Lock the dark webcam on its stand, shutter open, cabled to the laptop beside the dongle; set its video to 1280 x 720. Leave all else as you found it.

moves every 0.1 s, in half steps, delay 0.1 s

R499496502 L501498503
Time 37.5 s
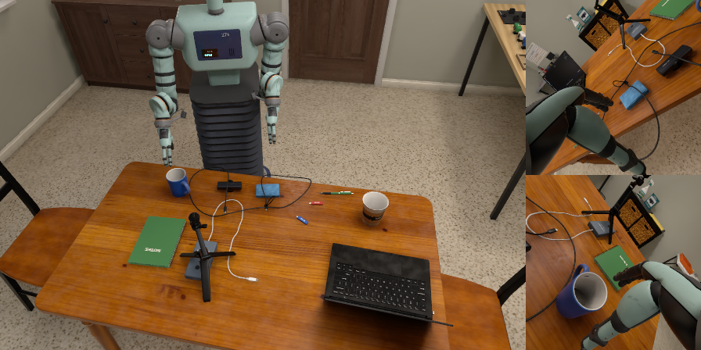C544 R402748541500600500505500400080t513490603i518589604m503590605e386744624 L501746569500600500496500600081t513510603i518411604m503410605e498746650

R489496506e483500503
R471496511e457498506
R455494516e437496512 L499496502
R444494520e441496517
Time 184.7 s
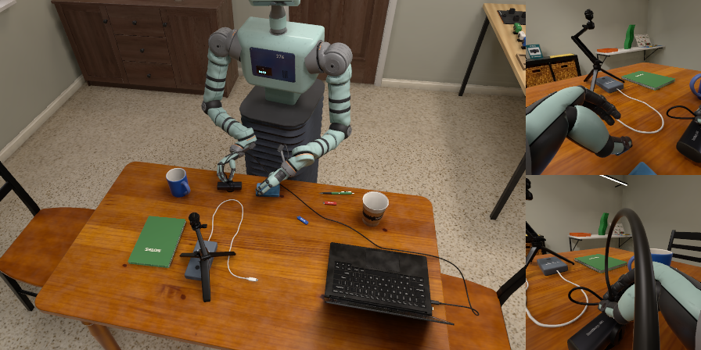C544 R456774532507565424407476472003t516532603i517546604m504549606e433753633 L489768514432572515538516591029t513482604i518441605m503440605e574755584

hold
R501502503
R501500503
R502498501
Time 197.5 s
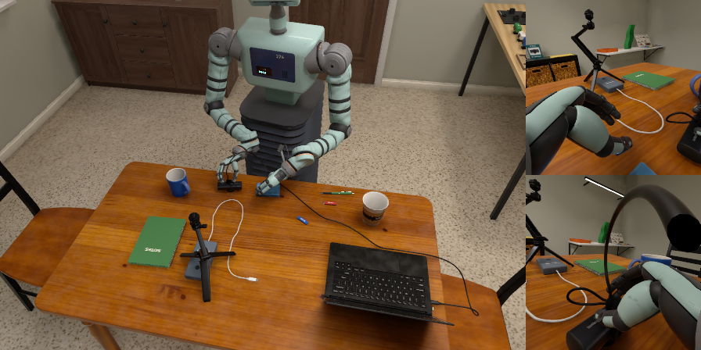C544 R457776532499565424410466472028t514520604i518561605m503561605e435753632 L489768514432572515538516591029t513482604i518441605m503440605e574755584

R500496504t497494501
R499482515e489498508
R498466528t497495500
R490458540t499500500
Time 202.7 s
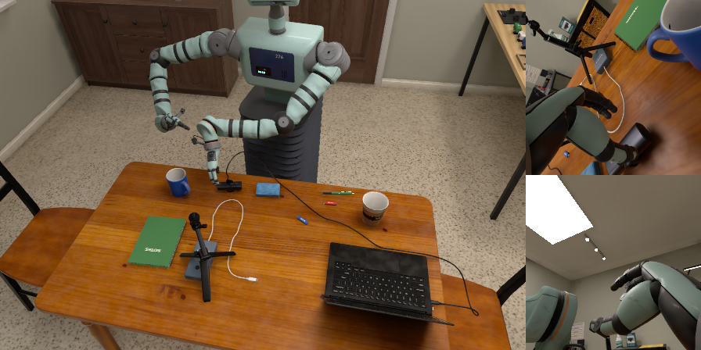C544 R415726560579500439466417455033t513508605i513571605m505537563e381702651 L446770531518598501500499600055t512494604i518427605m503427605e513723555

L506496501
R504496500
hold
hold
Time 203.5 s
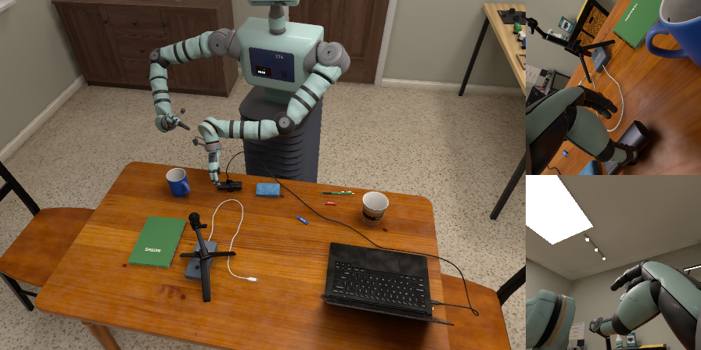C544 R415726560579500439466417455033t513508605i513571605m505537563e381702651 L448773531519598501500499600052t513492604i518428605m503427605e515723554

L515538501t500495500i500503500m500502500e503492488
L511532501t500502500i500501500e499494493
L508522502e497496496
L506510501
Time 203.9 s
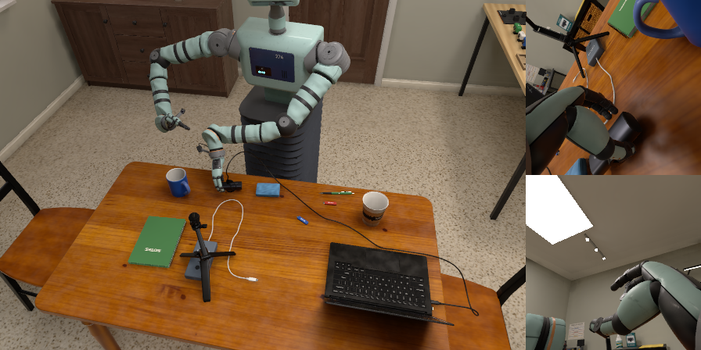C544 R415726560579500439466417455033t513508605i513571605m505537563e381702651 L450781531519598501500499600049t513491604i518430605m503429605e516722552

hold
L502496501
Lt500497500i500503500m500503500
Lt500494500i500505500m500505500
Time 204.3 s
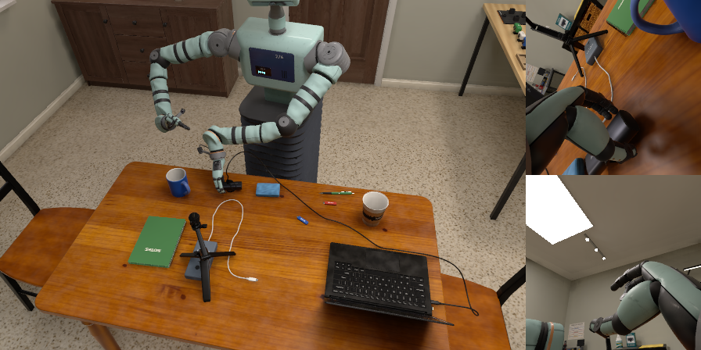C544 R415726560579500439466417455033t513508605i513571605m505537563e381702651 L450782531518598501500499600049t513491604i518430605m503429605e516722552

Li500505500m500505500
Lt500495500i500505500m500505500
Lt500496500i500505500m500505500
Lt500496500i500505500m500505500
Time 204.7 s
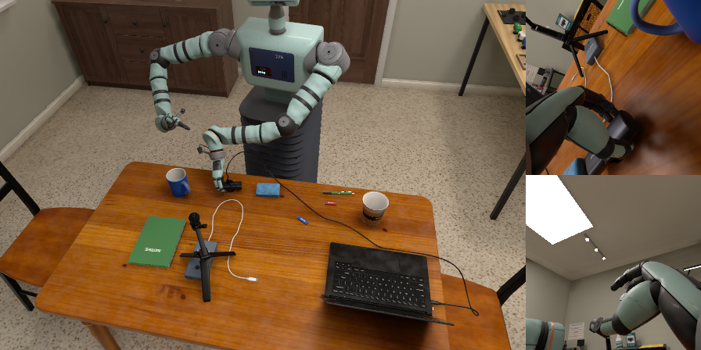C544 R415726560579500439466417455033t513508605i513571605m505537563e381702651 L450782531518598501500499600035t513485604i518438605m503437605e516722552

Lt499500500i500505500m500505500
Lt500502500i500505500m500505500
Li500500499m500505500
Lt500499500i500501500m500501500
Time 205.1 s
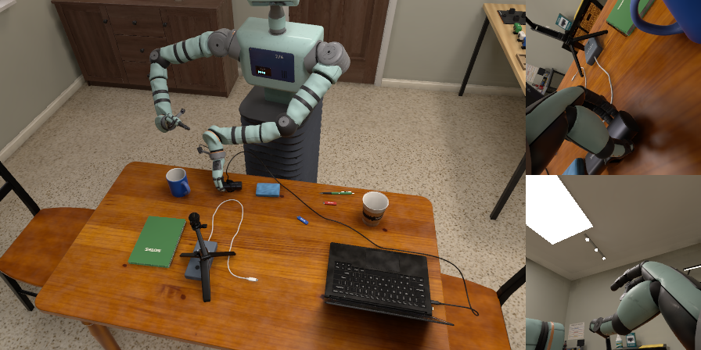C544 R415726560579500439466417455033t513508605i513571605m505537563e381702651 L450782531518598501500499600033t513487604i518441605m503441606e516722552

Lt501487498i500507498m500502499
Lt502477495i500514497m500505498
Lt502472492i499518495m500508497
Lm500509497
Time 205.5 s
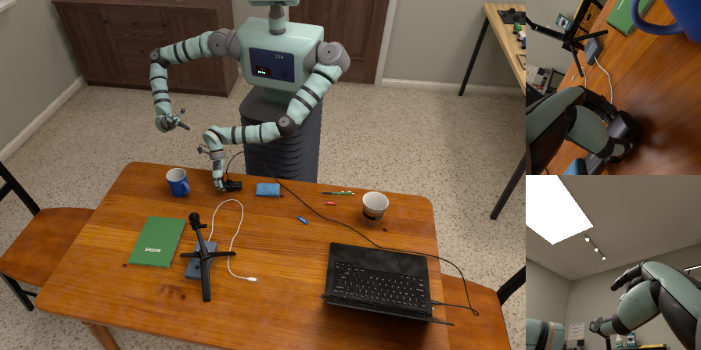C544 R415726560579500439466417455033t513508605i513571605m505537563e381702651 L450782531518598501500499600029t513484604i518442605m503441605e516722552

Lt502473492i499519494m500510497
hold
hold
hold
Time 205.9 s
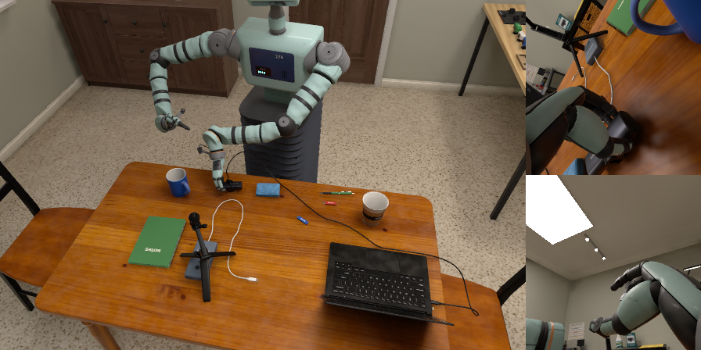C544 R415726560579500439466417455033t513508605i513571605m505537563e381702651 L450782531518598501500499600029t512484604i518443605m503442605e516722552

L504468502e499484484
L504438502e500466467
L502422501502502501500e499448455
L502414501503502504500e504444453
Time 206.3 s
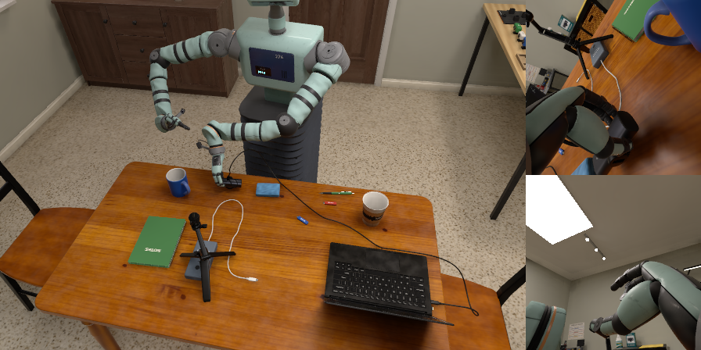C544 R415726560579500439466417455033t513508605i513571605m505537563e381702651 L450771531518598501501499600029t512484604i518443605m503442605e516716545

L504420497502506514500e522464453
R502496501501498498500 L504430495503512526500e542482453
R503494495509498491500 L505440494505514531500e551490458
R503494488518498484500 L506448492505516531500
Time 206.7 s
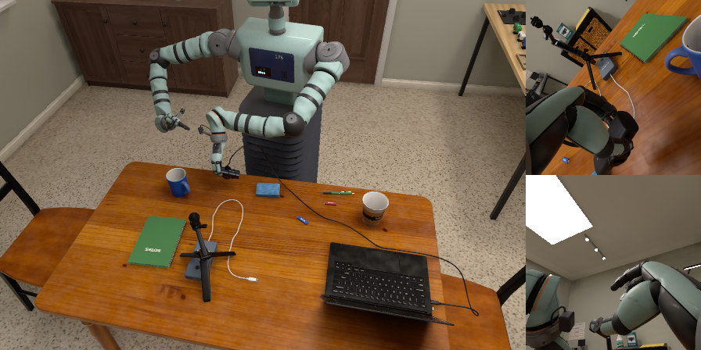C544 R415725559580499440463421451033t513508605i513571605m505537563e381701651 L449755530497600503510497599029t512484604i518443605m503442605e525711535

R504494486523496480500 L506450492505516531500e553506472
R501492485526494477500 L505450494505514531500
R501492483526494477500 L505452494505514531500
R501492483526496477500 L505452494505514531500
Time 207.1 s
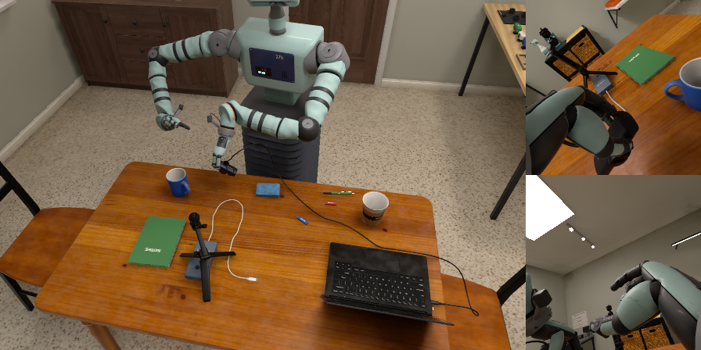C544 R415725556582497443454437437033t513508605i513571605m505537563e380698650 L449746528477597508521497598029t512484604i518443605m503442605e537711529

R501492483526496477500 L505452494505516531500
R503492484526496477500 L505452494504516533500
R503492484528496478500 L506454492504514533500
R501492485526494477500 L504452491505514531500
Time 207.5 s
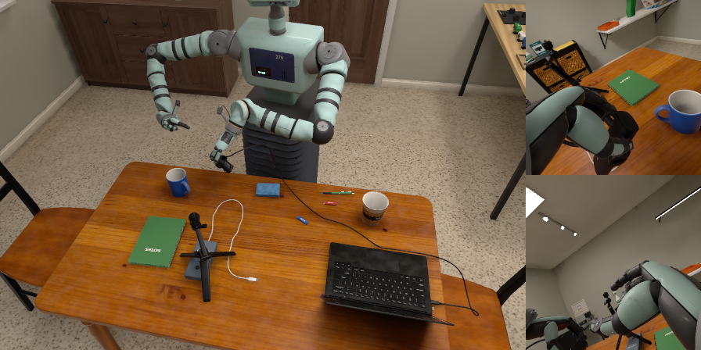C544 R415724552583494445447460425033t513508605i513571605m505537563e379694649 L449736527456588515532500595029t512484604i518443605m503442605e548712526

R501492485526494477500 L504452491505516531500
R501492483526496477500 L503454493504516533500e546502495
R501492483526496477500 L503454493504514533500e543502498
R503492484528496478500 L504454491504514533500
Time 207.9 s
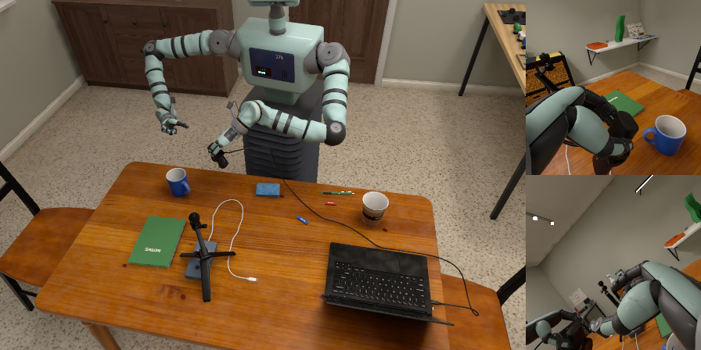C544 R415723548584489447446487417033t513508605i513571605m505537563e378689647 L449726525438575524542506591029t512484604i518443605m503442605e558712525

R503492484528496478500 L505454494504514533500
R501492485526494477500 L505454494504516533500
R501492485526494477500 L502454492506516534500
R504492482525496479500 L502456492506514534500
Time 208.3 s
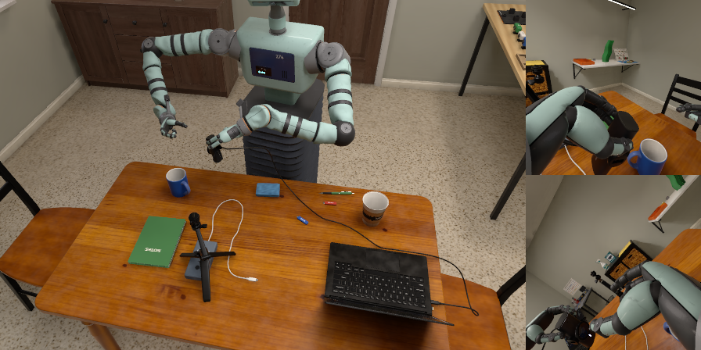C544 R415721544584485447449514415033t513508605i513571605m505537563e377685645 L448716524425557534550514585029t512484604i518443605m503442605e565714526

R516490476525496481500 L503456493505514531500
R531486471521496483500 L503458493504514529500
R547484465511498490500 L503466495503512526500
R556484465 L503474495502508519500
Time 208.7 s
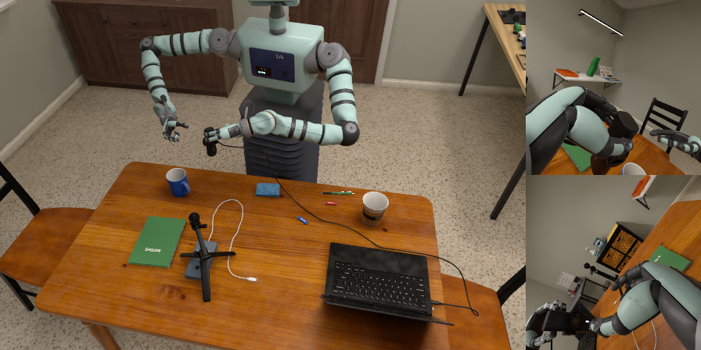C544 R421719537583483447454532417033t513508605i513571605m505537563e377685640 L448707522419538544554523581029t512484604i518443605m503442605e568713526

R554486470 L503484499502504510500
R543488478e502518472
R525492490500500500500
hold
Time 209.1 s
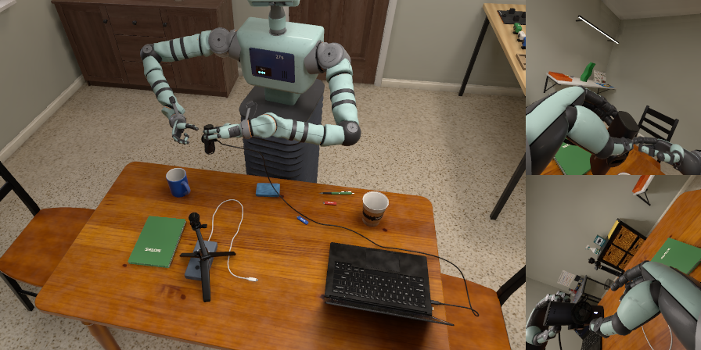C544 R429718532583482447454532417033t513508605i513571605m505537563e378689635 L448706522418535545555525580029t512484604i518443605m503442605e568713525

hold
R502496501
hold
hold
